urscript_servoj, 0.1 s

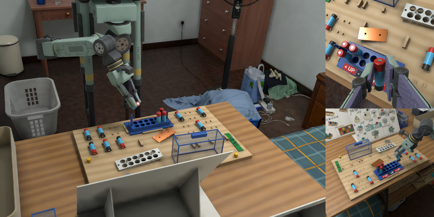R joints 78 93 -71 119 -77 72 17, 706 -46 150, 39 37 -84, 46 -87 -17, 17. Torso joints 587. Base. Camera 1818 -359 833, -79 31 -53, 34 94 4
servoj([1.3682, 1.6262, -1.2385, 2.0715, -1.3503, 1.2638, 0.3007])
rq_move(219)
set_torso([0.587])
set_base([0.000, 0.000, 0.0000])

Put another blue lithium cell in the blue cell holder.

servoj([1.4469, 1.4669, -1.2262, 2.2030, -1.4315, 1.1042, 0.1975])
rq_move(229)
set_base([0.000, 0.000, 0.0001])
